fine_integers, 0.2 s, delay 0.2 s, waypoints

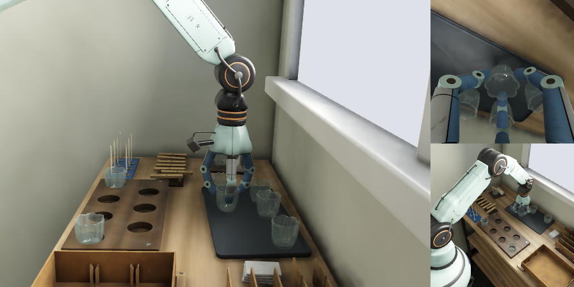R 564 42 45, 0 0 -100, 0 100 0, 42, tips 0 -29 146, 25 14 146, -25 15 146. Base. Camera 475 -847 390, 6 96 -26, 100 -5 4
56404,4229,4461,-8,-31382,-52,4234,0,-2902,14604,2536,1437,14626,-2540,1471,14615,0,0,0

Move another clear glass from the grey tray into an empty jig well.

56152,4150,7916,0,-31418,0,2734,0,-1943,14257,1250,638,14071,-1297,762,14081,-60,31,-1
